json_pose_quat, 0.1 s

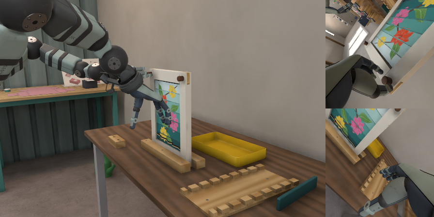R 502 -234 220, 0 0 -100, 100 0 0, 81, tips 13 -10 103, 18 89 104, 3 90 105, -11 90 102. L 674 110 319, 100 -1 -1, 1 100 1, 18, tips 13 -18 105, 13 -61 105, 5 -36 63, -8 -34 56. Base. Camera 163 -909 422, 48 85 -21, 87 -50 -3
{"right": {"position": [0.502, -0.234, 0.220], "rotation": [0.001, -0.707, -0.707, 0.000], "gripper": 0.081, "thumb": [0.013, -0.010, 0.103], "index": [0.018, 0.089, 0.104], "middle": [0.003, 0.090, 0.105], "ring": [-0.011, 0.090, 0.102]}, "left": {"position": [0.674, 0.110, 0.319], "rotation": [0.705, 0.007, 0.709, -0.001], "gripper": 0.018, "thumb": [0.013, -0.018, 0.105], "index": [0.013, -0.061, 0.105], "middle": [0.005, -0.036, 0.063], "ring": [-0.008, -0.034, 0.056]}, "base": [0.000, 0.000, 0.000]}

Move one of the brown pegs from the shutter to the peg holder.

{"right": {"position": [0.501, -0.234, 0.220], "rotation": [0.000, -0.707, -0.707, 0.001]}, "left": {"position": [0.680, 0.111, 0.319], "middle": [0.005, -0.037, 0.062]}}
